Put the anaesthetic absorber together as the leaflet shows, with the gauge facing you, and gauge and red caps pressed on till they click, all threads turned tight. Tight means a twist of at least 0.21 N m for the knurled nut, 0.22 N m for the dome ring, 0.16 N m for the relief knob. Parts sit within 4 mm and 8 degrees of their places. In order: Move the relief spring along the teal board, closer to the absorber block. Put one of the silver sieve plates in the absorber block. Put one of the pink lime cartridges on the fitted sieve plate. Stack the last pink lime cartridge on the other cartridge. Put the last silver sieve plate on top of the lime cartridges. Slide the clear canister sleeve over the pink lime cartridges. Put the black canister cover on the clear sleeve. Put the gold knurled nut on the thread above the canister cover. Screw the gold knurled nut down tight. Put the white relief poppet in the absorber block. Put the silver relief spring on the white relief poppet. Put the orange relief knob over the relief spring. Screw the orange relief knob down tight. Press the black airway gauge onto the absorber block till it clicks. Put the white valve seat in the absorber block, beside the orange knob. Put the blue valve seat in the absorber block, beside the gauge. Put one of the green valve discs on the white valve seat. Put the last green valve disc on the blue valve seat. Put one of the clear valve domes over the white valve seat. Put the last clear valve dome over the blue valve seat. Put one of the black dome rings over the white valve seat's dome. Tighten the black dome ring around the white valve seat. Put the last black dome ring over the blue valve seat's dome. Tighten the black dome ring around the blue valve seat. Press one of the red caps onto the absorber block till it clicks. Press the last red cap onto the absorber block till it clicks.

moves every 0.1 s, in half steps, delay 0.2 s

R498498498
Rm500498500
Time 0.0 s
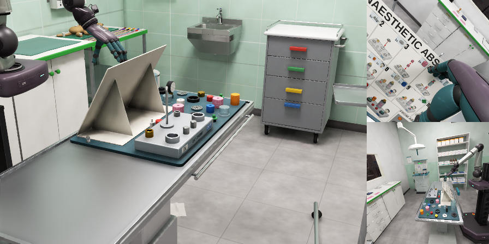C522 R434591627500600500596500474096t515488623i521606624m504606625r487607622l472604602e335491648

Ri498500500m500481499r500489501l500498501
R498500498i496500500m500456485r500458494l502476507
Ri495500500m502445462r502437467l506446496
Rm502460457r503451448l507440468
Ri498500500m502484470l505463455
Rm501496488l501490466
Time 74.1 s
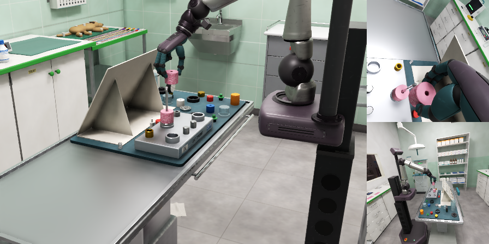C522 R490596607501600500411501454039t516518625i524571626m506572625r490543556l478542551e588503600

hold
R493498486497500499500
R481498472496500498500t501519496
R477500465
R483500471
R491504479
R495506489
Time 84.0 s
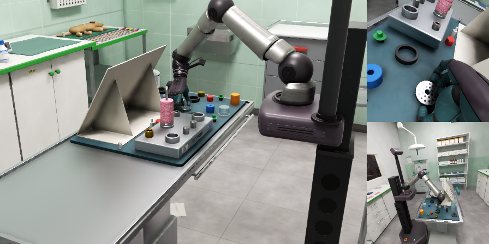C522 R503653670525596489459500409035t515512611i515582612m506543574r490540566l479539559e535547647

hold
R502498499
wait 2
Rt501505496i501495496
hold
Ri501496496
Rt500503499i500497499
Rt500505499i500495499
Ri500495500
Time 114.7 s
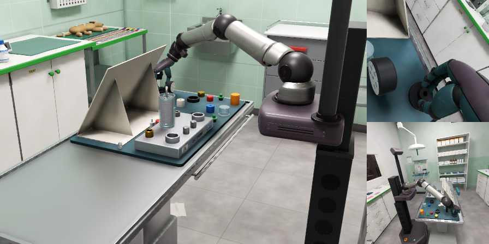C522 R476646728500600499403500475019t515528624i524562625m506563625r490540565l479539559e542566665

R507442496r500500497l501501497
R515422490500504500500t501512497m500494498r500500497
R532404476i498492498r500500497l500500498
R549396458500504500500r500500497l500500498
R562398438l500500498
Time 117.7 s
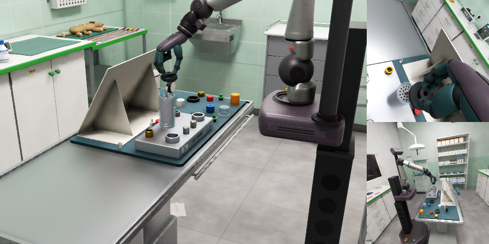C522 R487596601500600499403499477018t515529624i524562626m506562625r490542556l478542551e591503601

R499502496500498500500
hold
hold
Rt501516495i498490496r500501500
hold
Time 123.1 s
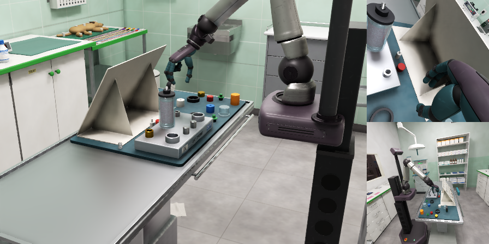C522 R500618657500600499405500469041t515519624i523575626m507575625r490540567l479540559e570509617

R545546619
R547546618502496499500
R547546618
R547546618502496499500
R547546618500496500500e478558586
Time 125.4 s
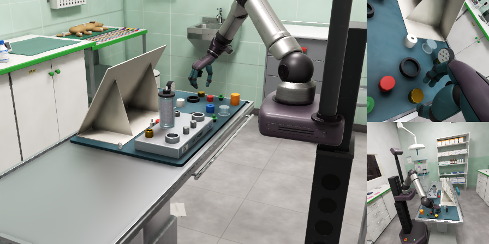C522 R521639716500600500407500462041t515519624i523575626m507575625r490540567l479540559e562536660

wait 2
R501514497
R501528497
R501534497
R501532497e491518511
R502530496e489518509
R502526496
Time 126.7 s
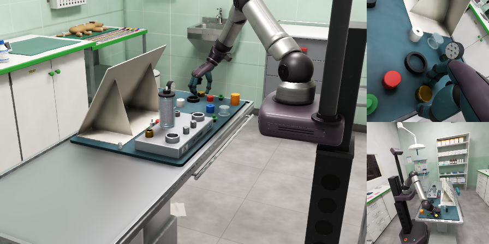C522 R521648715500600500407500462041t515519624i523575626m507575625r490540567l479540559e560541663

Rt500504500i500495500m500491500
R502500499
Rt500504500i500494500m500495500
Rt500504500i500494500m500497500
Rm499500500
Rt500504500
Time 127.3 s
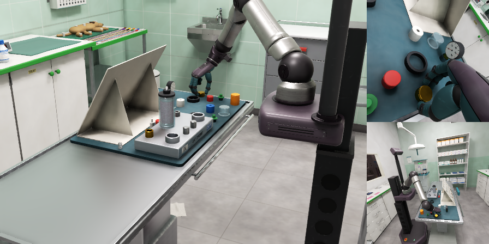C522 R521648715500600500407500462030t515523624i524568626m507567625r490540567l479540559e560541663

Rt501507499i500496499m500496499r500500499
Rt502520494i499489496m500490496r500500497l500500498
R502492496t503529489i498484494m500485494
R501478494500498500500t502525492i498487496m499488496r500500497l501500497
R496460483500492500500t502523493r500500497
R488448464500482500500t502515496i498491498m500492498r500500497l501500498
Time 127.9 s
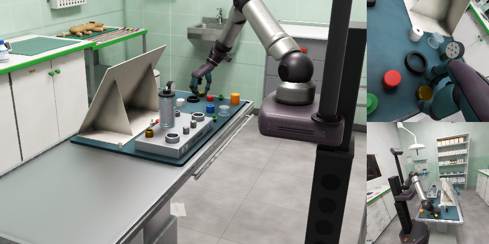C522 R521647715500600500407500462024t515527624i524565625m506565625r490540564l479540557e560540663

R480440437500474500500t502513497i499492499m500493498r500500497l500500498
R472436411500466500500t502513497i499493498m500494498r500500497l500500498
R466436391500462500500t501511497i499493498l500500498
R464438380500460500500t501509498i499494498m500496498r500501497l500501498e491444429
R463440376500460500500t501508499i499495499l500501498e493448428
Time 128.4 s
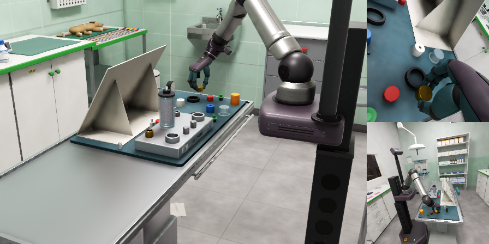C522 R518637705500600500414500448025t515526624i524565626m506565625r490540560l479540554e560531654

R464442373498460501500e496450428
R465444372498460501500t502510498r499501499l500501499
R465446372500460500500t502509498l500501499
R465446372499460498500t501508498i499496499m500497499r500502499
R465446372499460498500m501498500
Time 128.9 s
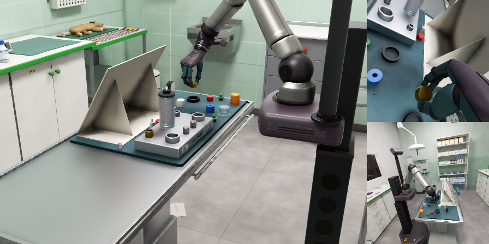C522 R509625679499600500433500426025t515525625i524565626m506565625r490541557l478541552e560520638

R465446375499460498500t500507499r500501500
R467448373500460500500t500508498m500497499l500500501
R467448373498460501500t501508498
R465448372498460501500t501507499
R465448372498460501500
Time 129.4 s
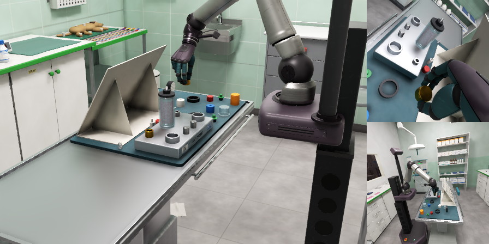C522 R501613649500600500460500408026t515525624i524566626m506566625r490542557l478542552e562513626

R465448372500460500500t501509498i499495499m500496499l501500500e500488452
R465448372500460500500l501500499
R465450372499462498500t501508498m500497499
R465454375499462498500t501507499
R466458376500462500500i499496499
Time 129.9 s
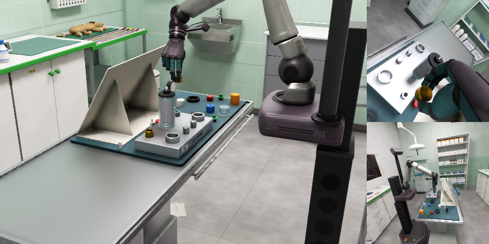C522 R494604625500600500485500401025t515525624i524566626m506565626r490542557l479542551e563511616

R469474391498466501500t501507499l500500501
R477498415498474501500t501506499m500498499r500500501
R486512447498482501500l500499501
R494512473t501505499i500497499r500500502l501499501
Rl501499501
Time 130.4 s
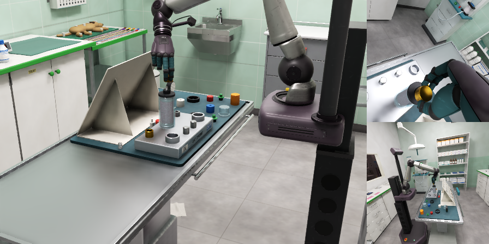C522 R487599602500600500510500400026t515525625i523566626m506565625r490542557l478542552e559512612

hold
Rt500507498i499496499
Rt500508498m500497499
Rt500509498i499495499r500500499l500501499
Rt501511497i499494498m500495498r500500498
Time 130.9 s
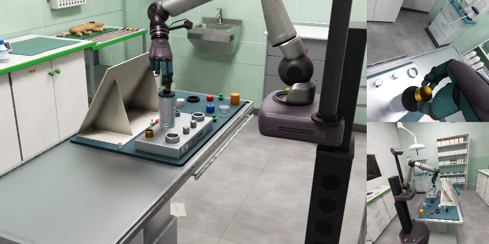C522 R486600600500600500512500401026t515525624i524566626m506566625r490542559l479541553e558512612

R505498504t501512497i499493498r500501498
Rl500500499
R505498504t502514497i499492498m500494498
Rr499500499
hold
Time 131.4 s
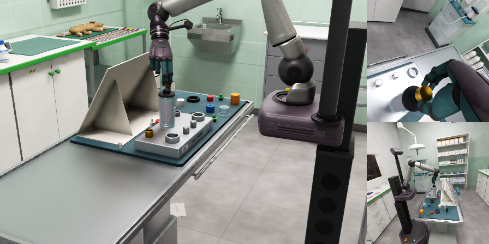C522 R487600600500600500512500401025t515526624i524565625m506565625r490543557l478541551e558512612

hold
R501506502t501512497i499493498
R501512502m500495498
R501518502t501511497
R504518502
R504514502m500495499
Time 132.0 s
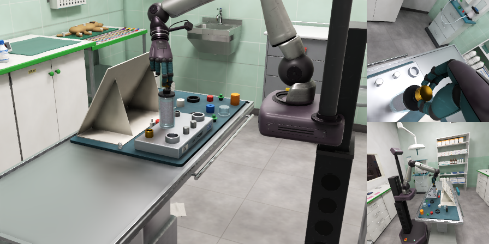C522 R486602600500600500512500401025t515526624i524565625m506565625r489543556l478541551e557513613

Rt502512497
Rt502513497i498492498m500494498
hold
hold
R501500502500542500500
R501500502500584500500
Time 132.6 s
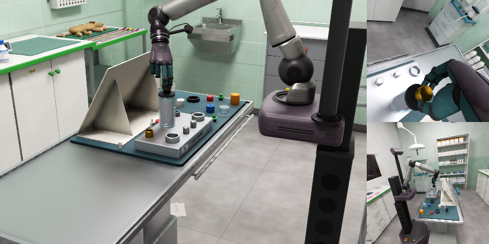C522 R487603600500600500512500401025t515526624i524566625m506565625r489543556l478541551e557513613

R501500502501616502500
R501500502501628502500
R501500502500632500500
R502500503500628500500
R502500503499614503500
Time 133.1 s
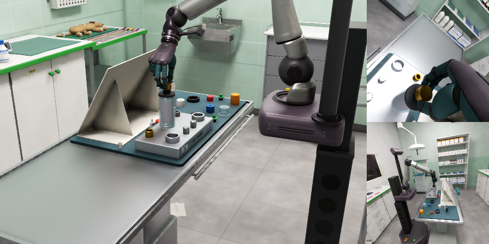C522 R486604600500600500441501419025t515525624i523565625m506565625r489543556l478541551e572506607

R502500503501600502500
R502500503501588502500e548494468
R502500503501578502500
R501500502501568502500
R501500502501560502500e515500476
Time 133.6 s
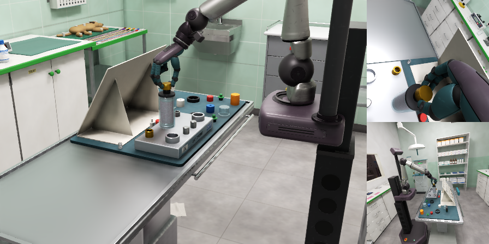C522 R486604600501600500401501484025t515526624i523565625m506565625r489543556l478541551e586504600

R501500502500556500500
R501500502500558500500
R501500502500562500500e498502468
R502500503501564502500
R501500504503566501500t502513497i499494498
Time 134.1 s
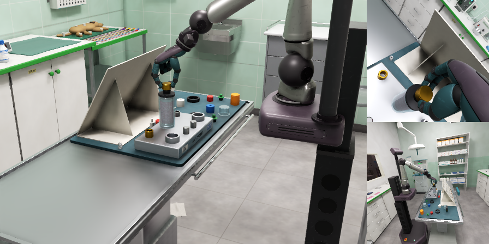C522 R487604600500600499404501526025t514526624i523565625m506565625r489543556l478541551e588504596

R501500504503572501500
R501500504502592499500
R501500504502612499500t502514496i499493498
R501500504502626499500t502515496m500494498
R502500503504618499500t503516496
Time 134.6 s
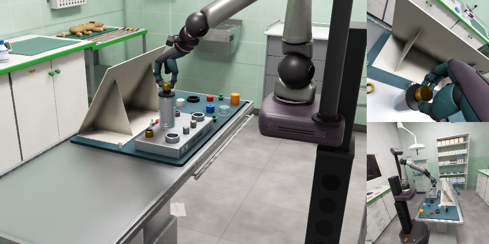C522 R487604601500600499431501572025t514525624i524565625m506565625r489543556l478541551e583505585

R502500503503582498500t503517496
R502500503502542499500t504517496
hold
hold
hold
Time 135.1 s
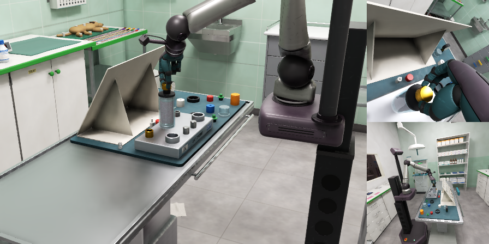C522 R487604601499600500478500597024t514525624i524564625m506565625r489543556l478541551e574510572

R501500502501498497500t504514497i499494499
R501500502501490497500t502506499i500497500m500498500
R501500504502456499500t500499500i500501500m500501500
R501500504500420500500t500498500i500503500m500503500
R501500502500392500500t500496500i500505500m500505500
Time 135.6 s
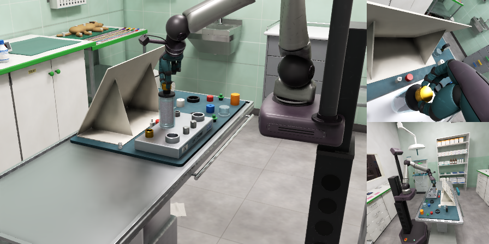C522 R486604601500600500465500594028t514523624i524565625m506565625r489543556l478541551e575510573

R504500502500384500500i500504500
R503498501501392502500m500502500
R502498499501406502500t500501500i500502500m500502500r500499502l500499502
R502498499501418502500i500502500m500502500r501497504l501497503
R501496502501428502500i500502500m500502500r500498506l501498505
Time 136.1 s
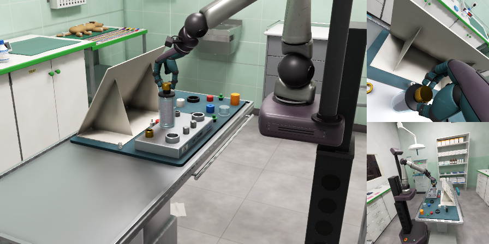C522 R486604601501600500413501550035t514520624i524570625m506570625r489542557l478541552e586504591

R502496503501436502500r500499503
R501496504498440501500t501500500r500500502l501500503
R502498503500442500500r500500502l500500502e496500527
R501496502498442501500
R501496502499438503500r500500502l500500502e485500529
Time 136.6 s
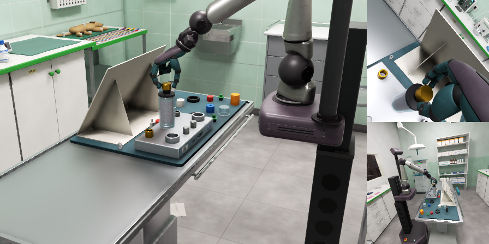C522 R486604601501600500400501504036t515521624i524572625m506572625r490540563l479539557e587504597

R501496502499432503500r500500502
R501496502499428503500r500500502
R500498500498416501500
R500498500498398501500
R503498501498384501500
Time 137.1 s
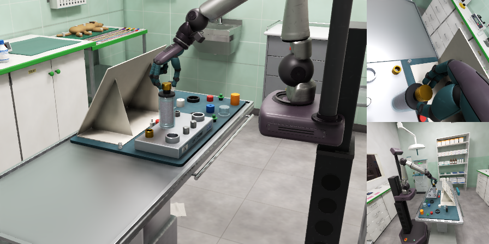C522 R486604601500600501410501456036t515521624i524572625m506572625r490540566l478539559e582504602

R504498502498378501500
R504498502498376501500
R504500502500376500500
R505500504499404498500
R505500504499442498500
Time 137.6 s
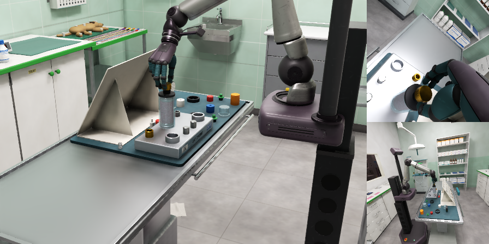C522 R486603600499600500483500402036t515521624i524572625m506572625r490540566l478539559e565509610

hold
hold
hold
hold
R503500501500502500500t500505500i500495500m500495500
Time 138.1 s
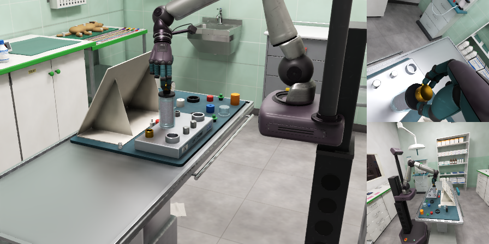C522 R486604601500600499499499400036t515521624i524572625m506572625r490540566l478539559e559512612

R503500501500504500500
R503498501500508500500m500495500
R503498501500516500500i500499500m500499500
R503498501500550500500t501511497i499494498m500496498r500500498l501501499
R501498502500588500500t502521494i499490497m500491496r500500497l501500497
R504498502500616500500t502522493i498490497l501500497
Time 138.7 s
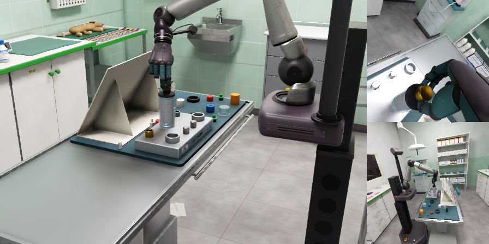C522 R486604600500600500482500402026t515526624i524567625m506567625r490540565l479539559e562511611

R503498501500626500500i498489497m500491497r500500497l501500497
R503498501501626502500t504520494r500500497
R503498501501620502500t504519495i499490498l500500498
R503498501501604502500t504518495i499491498m499493498r500500497l500500498
R503498501501584502500t503516495m499494498l500500498
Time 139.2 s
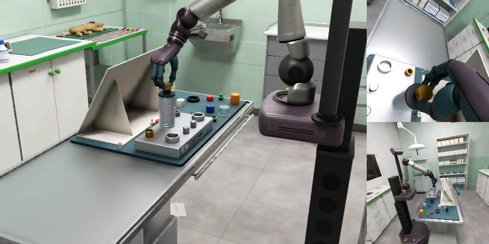C522 R487604601501600500413501451024t514527624i524566625m506565624r490540560l479539555e580504604

R502498499501570502500t503514496i499493498m500495498r500501497l500501498e535496477
R502498499501562502500t503512497m500496499
R502498499501560502500l500501499
R500498500499558503500t503512497r500501499l500501499e511500476
R500498500501556502500i498494499
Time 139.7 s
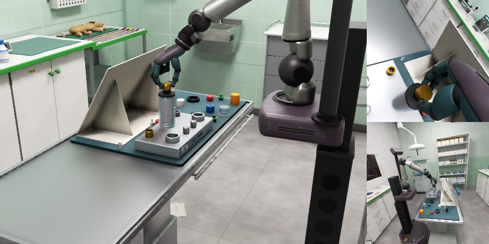C522 R487604601501600500400501495025t514527624i524567625m506566625r490541557l478540552e587503599

R500498500500556500500r499501499l500501499
R500498500500558500500r499501499e495502467
R500500500501564502500t503511498m501496499
R500498500503578501500m501497499r500501499
R498498501503592501500t503510498
